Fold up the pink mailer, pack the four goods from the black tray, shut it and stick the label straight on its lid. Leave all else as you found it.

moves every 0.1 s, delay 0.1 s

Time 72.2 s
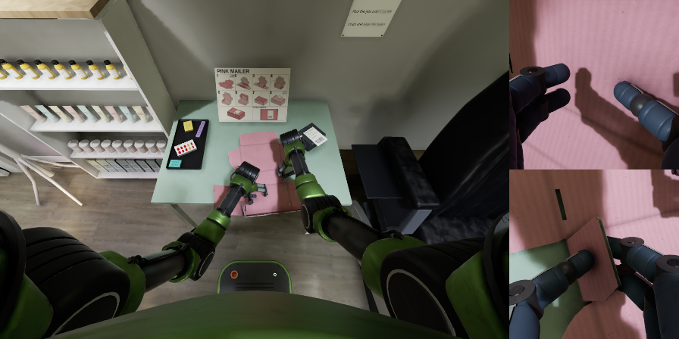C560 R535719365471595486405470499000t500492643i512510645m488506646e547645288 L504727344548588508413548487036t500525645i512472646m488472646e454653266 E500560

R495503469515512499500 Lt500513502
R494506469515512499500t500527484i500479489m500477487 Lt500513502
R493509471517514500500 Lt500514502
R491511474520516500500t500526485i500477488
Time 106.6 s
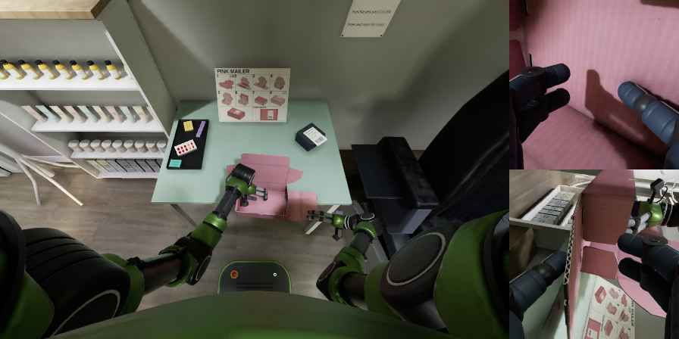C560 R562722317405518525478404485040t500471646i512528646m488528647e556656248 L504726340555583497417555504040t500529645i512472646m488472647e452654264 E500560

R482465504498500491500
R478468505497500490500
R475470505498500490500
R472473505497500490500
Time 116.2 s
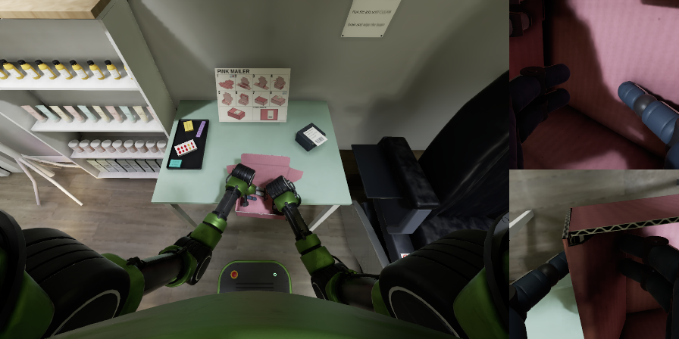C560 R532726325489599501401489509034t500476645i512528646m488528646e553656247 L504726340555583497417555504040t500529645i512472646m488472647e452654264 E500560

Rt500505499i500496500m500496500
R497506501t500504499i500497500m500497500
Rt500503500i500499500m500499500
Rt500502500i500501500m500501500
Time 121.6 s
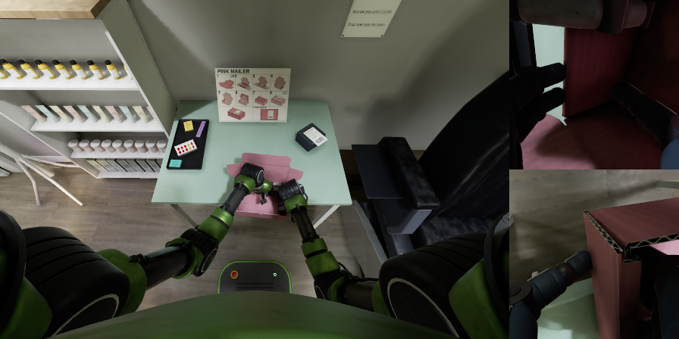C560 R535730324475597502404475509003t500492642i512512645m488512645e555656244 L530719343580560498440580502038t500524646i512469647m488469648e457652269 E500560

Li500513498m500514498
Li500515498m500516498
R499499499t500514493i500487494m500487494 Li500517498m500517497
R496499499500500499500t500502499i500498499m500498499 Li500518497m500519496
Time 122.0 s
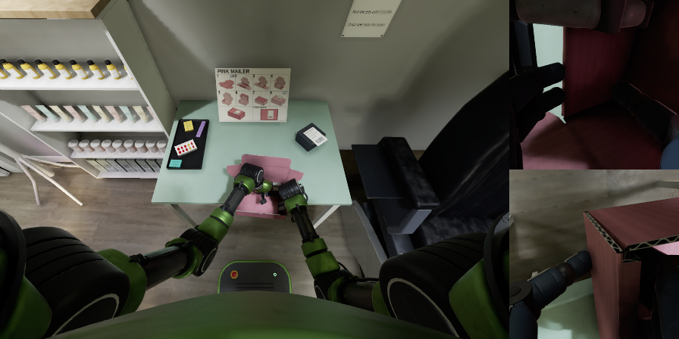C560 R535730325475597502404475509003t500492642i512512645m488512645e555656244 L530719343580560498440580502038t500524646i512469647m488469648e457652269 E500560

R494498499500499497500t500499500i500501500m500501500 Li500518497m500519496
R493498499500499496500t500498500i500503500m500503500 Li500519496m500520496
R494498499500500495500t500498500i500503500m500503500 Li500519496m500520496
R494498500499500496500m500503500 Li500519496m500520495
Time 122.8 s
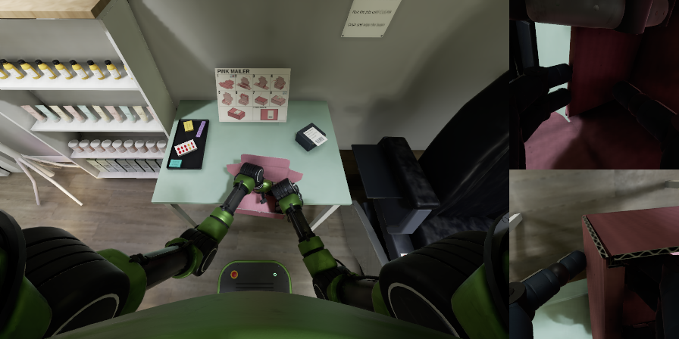C560 R533729324482598501402482509013t500486643i512515645m488515645e554656246 L530718343581559499441581502033t500524646i512474647m488474647e457652270 E500560

Rt500503499 Lm500521494
Li500519495
Li500519495
R499500500500501500500t500495502i500498501m500498501 L499507496t500507500i500512497m500513496
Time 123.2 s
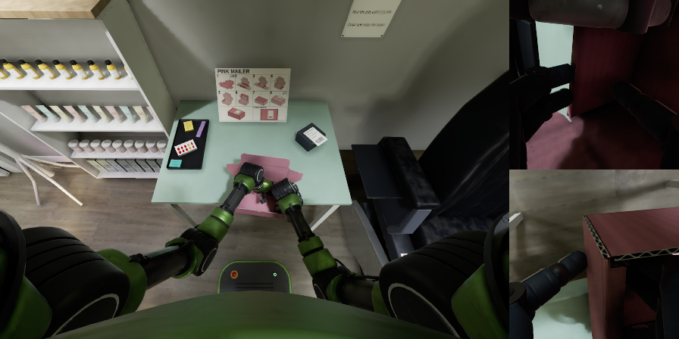C560 R533729325482598501402482509012t500486643i512515645m488515645e554656246 L530718344581559499441581502031t500524646i512476646m488476647e457652270 E500560

R498501500500503501500t500494502 L498497496t500515500i500501499m500503498
R497502500500505502500t500495502m500498501 L496489497500501504500t500522500i500489500m500491499
R499502500500504503500i500496501m500497501 L491483498502504506500t500521500i500481501m500483500
R501502499t500498501i500496500m500496500 L483478500504508508500i500478500m500479500
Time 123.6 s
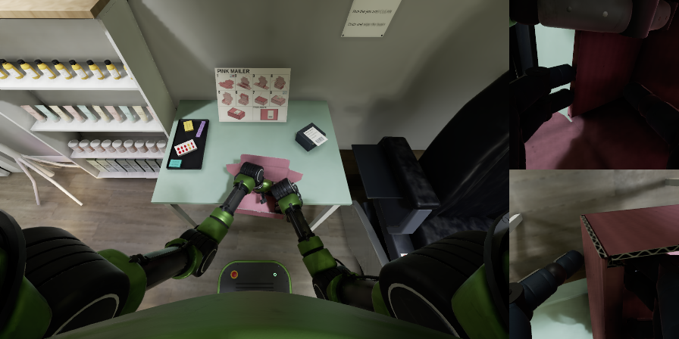C560 R532729324481598502403481512015t500481645i512514646m488514646e554656245 L529717342579561498439579502052t500541646i512472646m488473646e456652268 E500560

R502501497i500495500m500496500 L470477501506512510500i500483500m500482500
R502500497i500494500m500495500 L457477504508515512500i500489499m500488500
Rm500496500 L445478506509516513500
R501500500i500495500m500495500 L436478507510517514500i500497500
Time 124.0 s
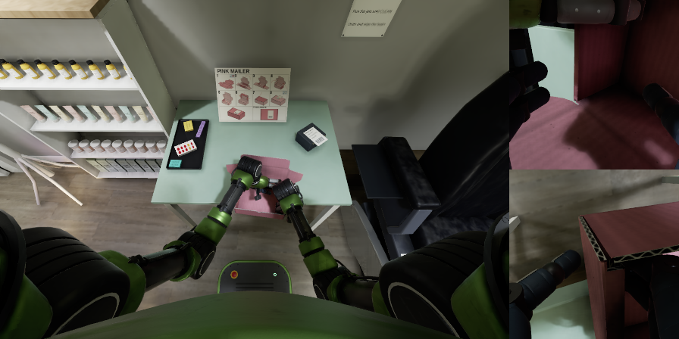C560 R532730324479598502403479513012t500480645i512509647m488510647e554656244 L522710343573568494433573513081t500551646i512453647m488453646e455653267 E500560

Rt500502499i500498499m500499499 L431480507509517514500
Rt500512496i500492496m500493497 L429480507509518515500
R500500499t500524489i500483490m500484491 L428480507509518515500
Rt500531483i500477486m500477487 L428481507510518515500
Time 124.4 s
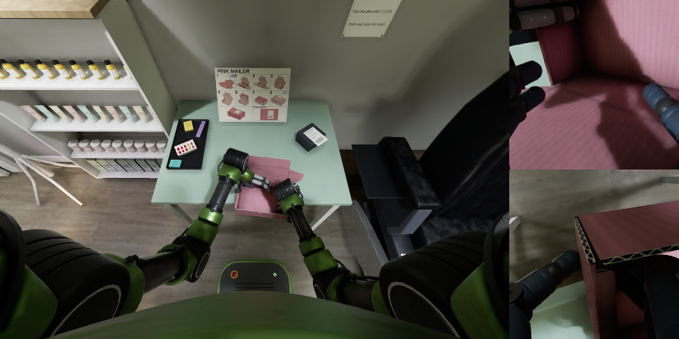C560 R533730324479598502403479513006t500483645i512505646m488506646e554656244 L498703345558581489427558535084t500551646i512450646m488451646e450654264 E500560

Rt500528484 L427481507510518516500
Ri500477487 L428481507510519517500
L428481507510519518500
L428480507510520518500
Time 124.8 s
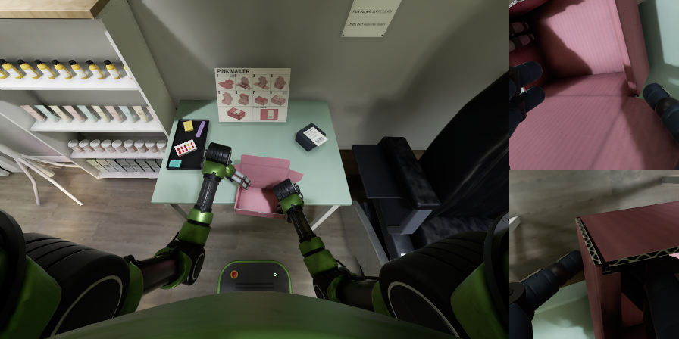C560 R533730324479598502403479513003t500485644i512505645m488505645e554656244 L475698348541590488427541555084t500551646i512450646m488451646e447654261 E500560

L428480508511521519500
L429481508511522519500
L431482508511521520500
L436484508510520519500
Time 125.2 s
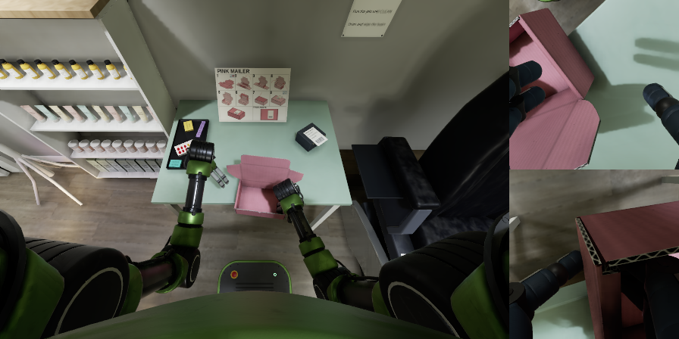C560 R533730324479598502403479513003t500485644i512505645m488505645e554656244 L452692351521597491437520575084t500551646i512450646m488451646e445655258 E500560

L444486507509518517500
L456490505507514513500
L473493503505509509500
L486496501
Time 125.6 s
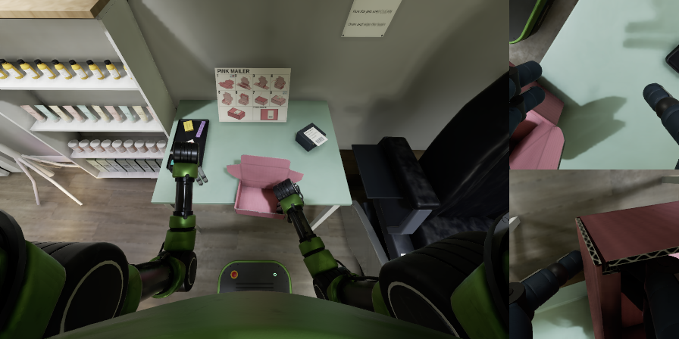C560 R533730324479598502403479513003t500485644i512505645m488505645e554656244 L435688353503600498450503586084t500551646i512450646m488451646e443655256 E500560

L495498500
hold
L500500499500500500500
hold
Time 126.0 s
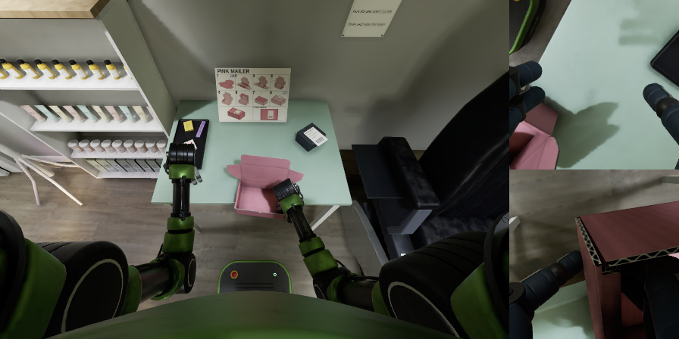C560 R533730324479598502403479513003t500485644i512505645m488505645e554656244 L432687353500600500452500588084t500551646i512450646m488451646e443655255 E500560

hold
L500499499
R501499498
hold
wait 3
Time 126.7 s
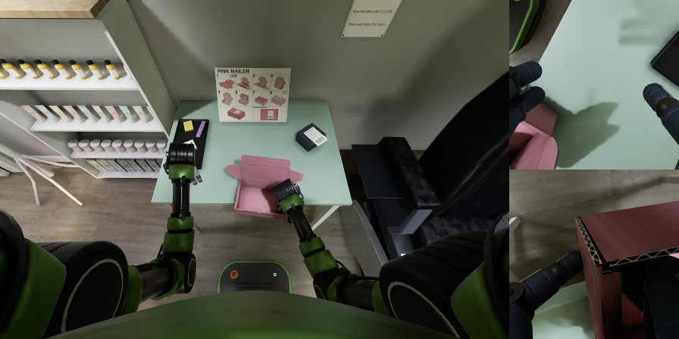C560 R533730323479598502403479513003t500485644i512505645m488505645e554656244 L432687353500600500452500588084t500551646i512450646m488451646e443655255 E500560

B501500500
B502501500
B504503500
B506504500
Rt500527485m500477487 B508504500
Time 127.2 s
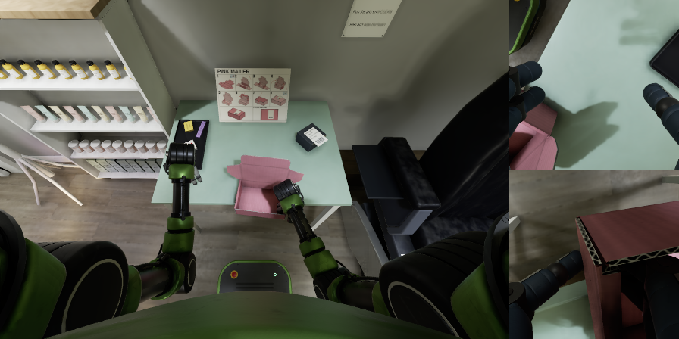C560 R533730324479598502403479513003t500485644i512505645m488505645e554656245 L432687354500600500452500588084t500551646i512450646m488451646e443655256 E500560

B509504500
R500499499 B509504500
B508504500
B507504500
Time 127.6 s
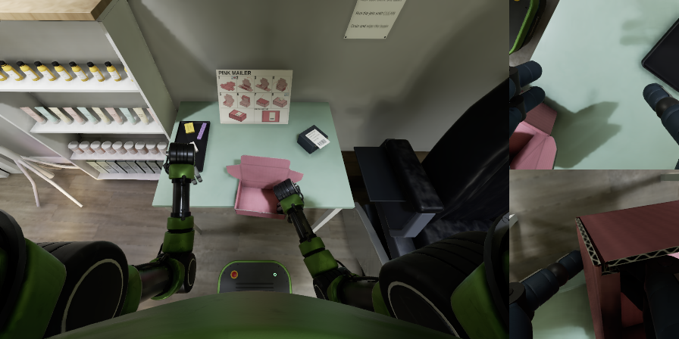C560 R533730323479598502403479513003t500485644i512505645m488505645e554656244 L432687353500600500452500588084t500551646i512450646m488451646e443655255 E500560

B506503500
B504502500
hold
hold
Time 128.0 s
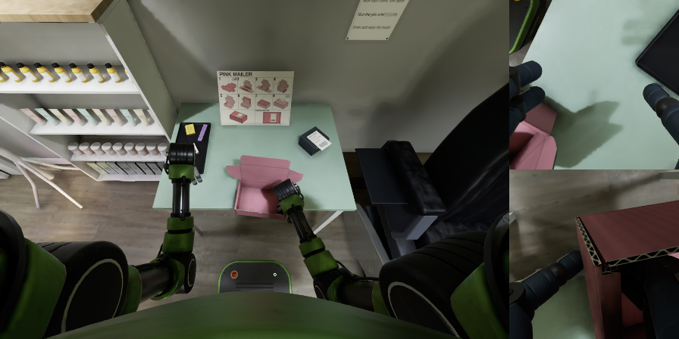C560 R533729323479598502403479513003t500485644i512505645m488505645e555656244 L433687353500600500452500588084t500551646i512450646m488451646e444655255 E500560

B501501500
B502501500
B503501500
B503502500
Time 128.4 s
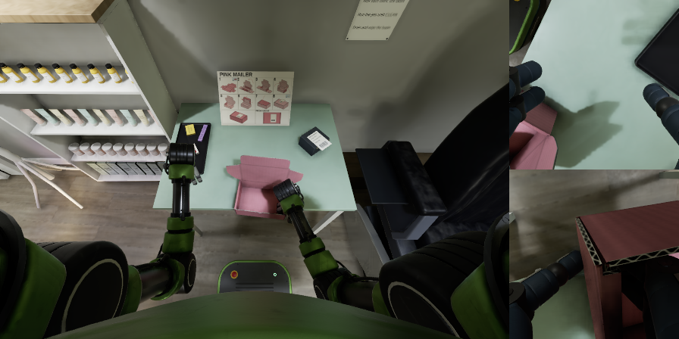C560 R533729324479598502403479513003t500485644i512505645m488505645e554656244 L432687354500600500452500588084t500551646i512450646m488451646e443655256 E500560

B504502500
B504502500
B504502500
B504503500
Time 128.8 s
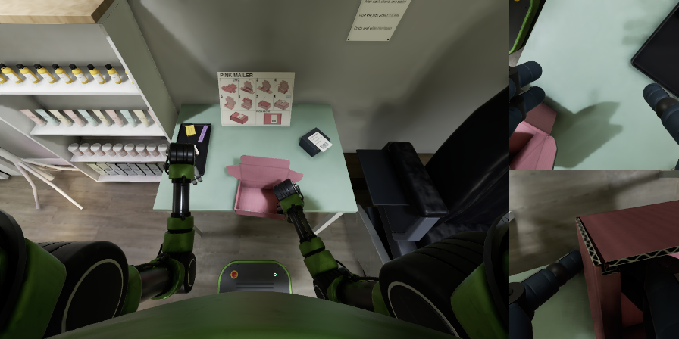C560 R533730323479598502403479513003t500485644i512505645m488505645e554656244 L432687353500600500452500588084t500551646i512450646m488451646e443655255 E500560

B504502500
B504502500
B503502500
B503501500
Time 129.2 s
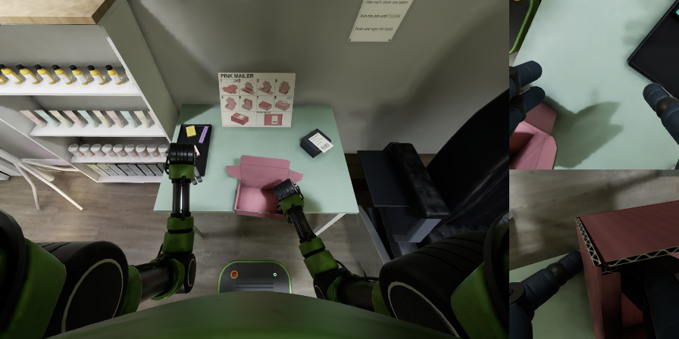C560 R533729323479598502403479513003t500485644i512505645m488505645e554656244 L432687353500600500452500588084t500551646i512450646m488451646e444655255 E500560

hold
hold
hold
hold
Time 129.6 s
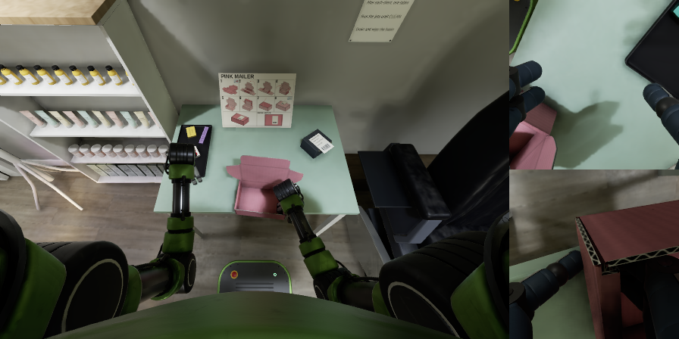C560 R533730323479598502403479513003t500485644i512505645m488505645e554656243 L432687353500600500452500588084t500551646i512450646m488451646e443655255 E500560

hold
hold
hold
hold
hold
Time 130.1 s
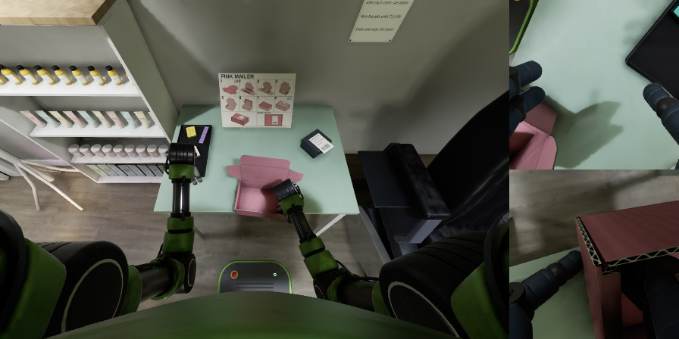C560 R533730323479598502403479513003t500485644i512505645m488505645e554656244 L432687353500600500452500588084t500551646i512450646m488451646e443655255 E500560

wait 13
R500497504
R500494510
R500492514
R500491515t500527486m500476486
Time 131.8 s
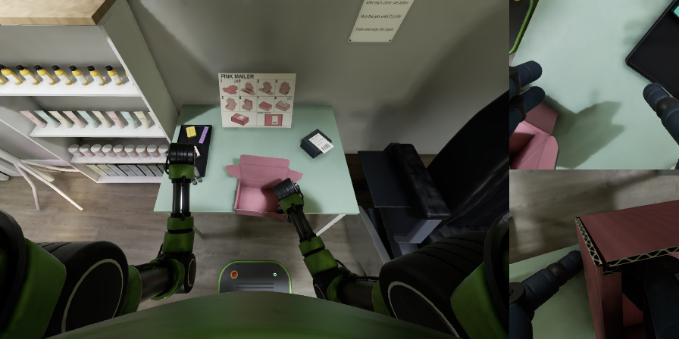C560 R533729325479598502403479513003t500485644i512505645m488505645e554656246 L432687354500600500452500588084t500551646i512450646m488451646e443655255 E500560

R500493511
hold
hold
hold
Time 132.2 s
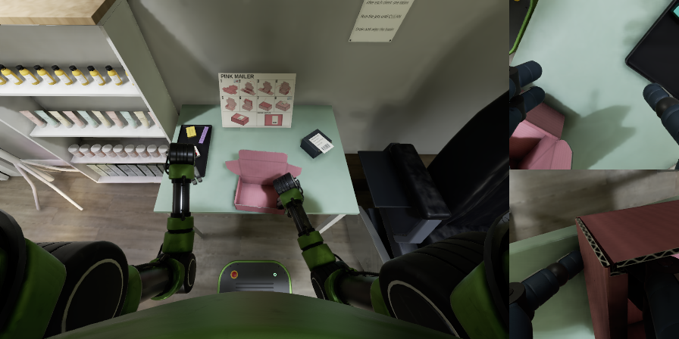C560 R533727328479598502403479513003t500485644i512505645m488505645e553656248 L432687353500600500452500588084t500551646i512450646m488451646e443655255 E500560

hold
B503501500
B511506500
B522512500
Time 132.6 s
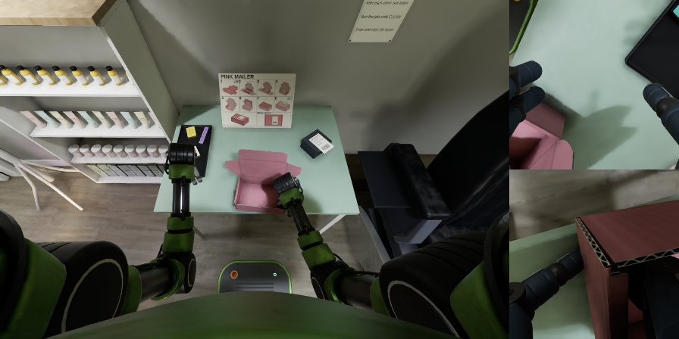C560 R533727329479598502403479513003t500485644i512505645m488505645e553656249 L432687354500600500452500588084t500551646i512450646m488451646e443655256 E500560

B532517500
B542522501
B549526501
R499500502 B553528500
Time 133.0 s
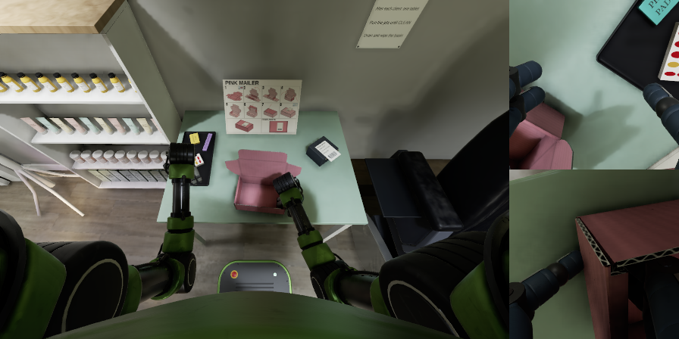C560 R533727329479598502403479513003t500485644i512505645m488505645e552656249 L432687354500600500452500588084t500551646i512450646m488451646e443655256 E500560

B553528500
B551527501
B547525501
B541522500
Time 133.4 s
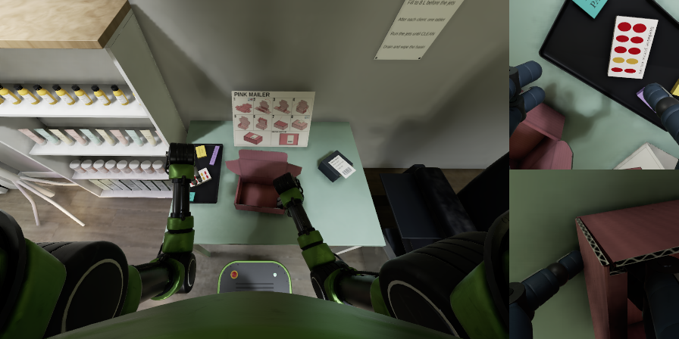C560 R533727328480598502403480513003t500485644i512505645m488505645e555656245 L433688353500600499452501588084t500551646i512450646m488451646e445655252 E500560

B532517500
B521511500
B510505500
hold
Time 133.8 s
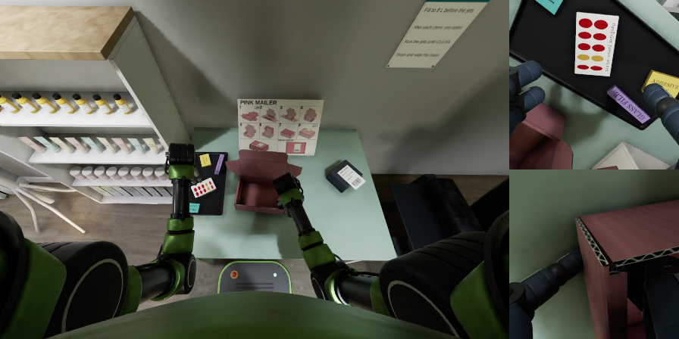C560 R534727327480598502403480513003t500485644i512505645m488505645e555656245 L433688352500600499452501588084t500551646i512450646m488451646e445655252 E500560

hold
hold
hold
hold
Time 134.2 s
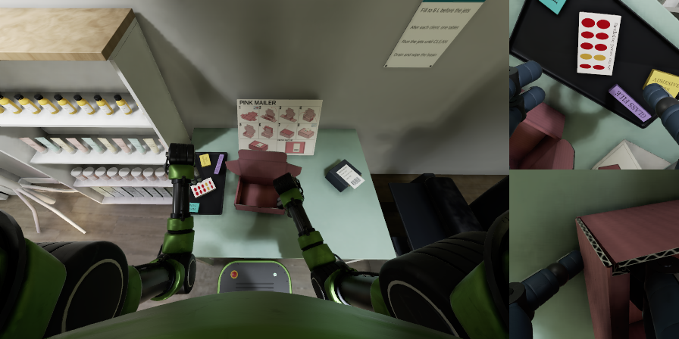C560 R533727329479598502403479513003t500485644i512505645m488505645e552656249 L432687354500600500452500588084t500551646i512450646m488451646e443655256 E500560

hold
hold
hold
R509500498501498500500
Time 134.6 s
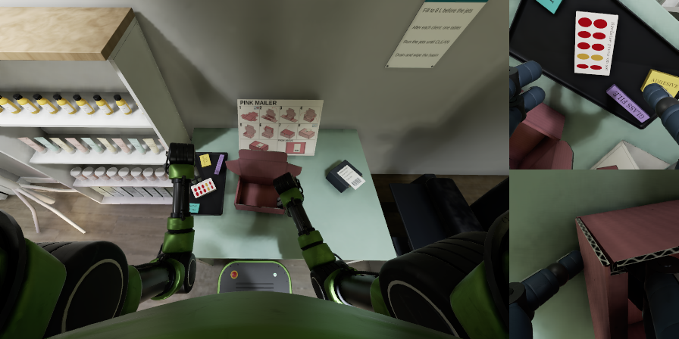C560 R533727329480598502403479513003t500485644i512505645m488505645e553656248 L433687353500600499452500588084t500551646i512450646m488451646e444655255 E500560

R517502499500497501500
R524503499500496501500t500526486m500476484
R528504499500495500500
R529504498501495500500
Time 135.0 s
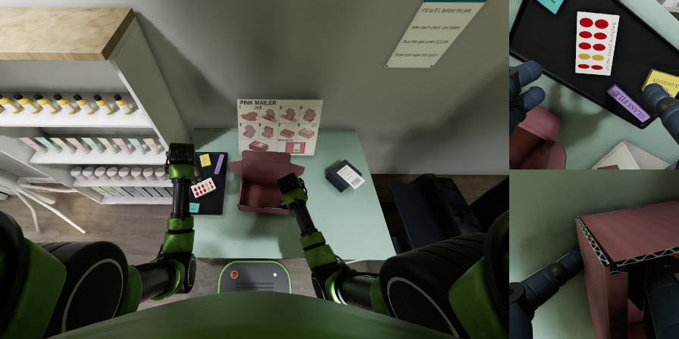C560 R539728329479598501403479510003t500485644i512505645m488505645e554656247 L432687353500600500452500588084t500551646i512450646m488451646e443655255 E500560

R529503498501495500500
R529503498501495500500
R527503498500495499500
R520503499500496499500
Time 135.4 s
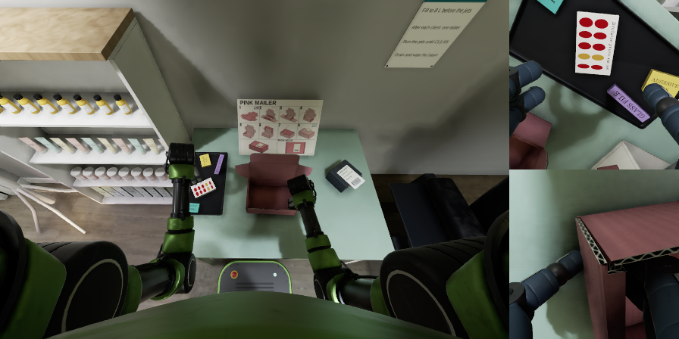C560 R548729329478598500402479504003t500485644i512505645m488505645e554656245 L432687353500600500452500588084t500551646i512450646m488451646e443655255 E500560

hold
hold
hold
hold
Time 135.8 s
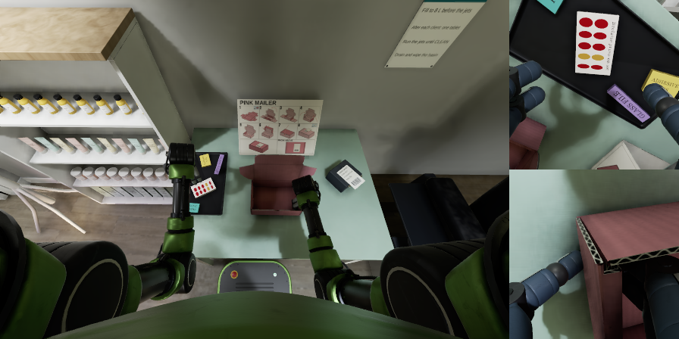C560 R551729328479598499402479502003t500484644i512505645m488505645e554656244 L432687353500600500452500588084t500551646i512450646m488451646e443655255 E500560

hold
R500498499 L500502499
Re500506499 L500505499e500506501
Re500511498 L500510499e500511501
Re500517498 L500515499e500517501
Re500521498 L500519499e500521501
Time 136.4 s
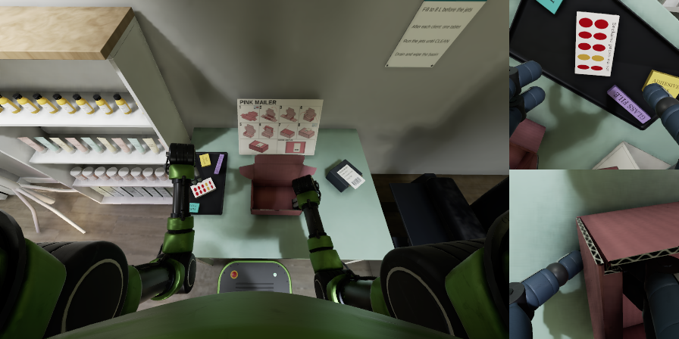C560 R551728329479598500402479502003t500484644i512505645m488505645e554656244 L432688353500600500452500588084t500551646i512450646m488451646e443655255 E500560

Re500524498 L500522499e500524501
Re500526498 L500524499e500526501
Re500526499 L500525499e500526501
Re500526500 L500525499e500525501
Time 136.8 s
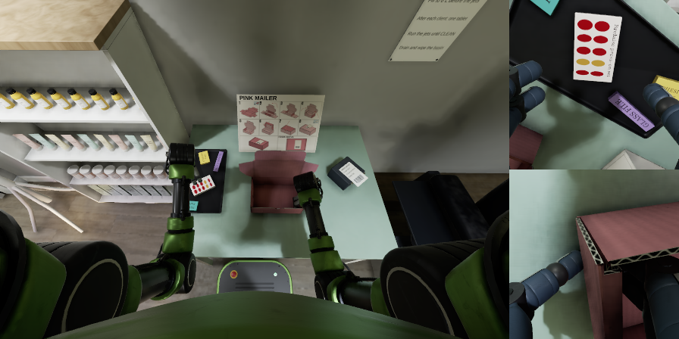C560 R551720328479598500402479502003t500484644i512505645m488505645e554657243 L432687353500600500452500588084t500551646i512450646m488451646e443656255 E500560

Re500524500 L500523499e500523501
R500500499e500521501 L500520499e500520501
Re500516501 L500515499e500516501
L500510499e500511501
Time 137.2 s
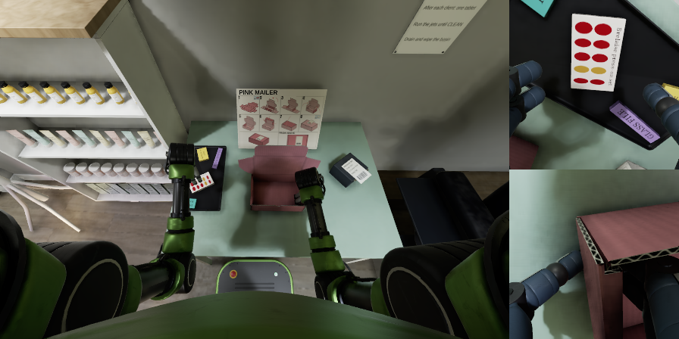C560 R551713328479598500402479502003t500484644i512505645m488505645e554657243 L432687353500600500452500588084t500551646i512450646m488451646e443656255 E500560

hold
hold
hold
hold
